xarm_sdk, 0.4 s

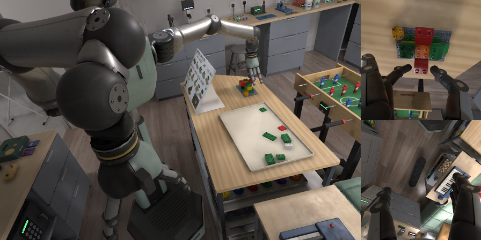R 631 -262 1284, 0 0 -100, 0 100 0, 126, tips 0 -75 145, 23 74 147, 0 74 147, -23 74 147. L 144 851 889, 1 0 -100, -83 56 -1, 39, tips 0 30 144, 23 -96 135, 0 -28 146, -23 -99 132. Base. Camera 870 -324 1631, -65 47 -60, 68 71 -17
right.set_servo_cartesian([631.5, -262.5, 1284.2, -179.9, 0.1, 180.0])
right.set_gripper_position(850)
right.move_thumb(0.0, -75.3, 145.1)
right.move_index(23.0, 73.6, 146.7)
right.move_middle(0.0, 73.6, 146.7)
right.move_ring(-23.0, 73.6, 146.7)
left.set_servo_cartesian([144.2, 851.0, 888.6, -179.5, 0.3, -124.2])
left.set_gripper_position(266)
left.move_thumb(0.0, 29.6, 144.4)
left.move_index(23.0, -96.1, 134.9)
left.move_middle(0.0, -27.6, 146.2)
left.move_ring(-23.0, -99.0, 132.5)
base.move(0.0, 0.0, 0.0)

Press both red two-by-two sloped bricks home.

right.set_servo_cartesian([631.4, -262.4, 1284.2, -180.0, 0.1, 180.0])
left.set_servo_cartesian([143.7, 850.7, 907.8, -179.5, 0.3, -124.2])
left.set_gripper_position(269)
left.move_thumb(0.0, 29.5, 145.3)
left.move_index(23.0, -103.0, 129.4)
left.move_middle(0.0, -28.4, 147.1)
left.move_ring(-23.0, -102.3, 129.3)
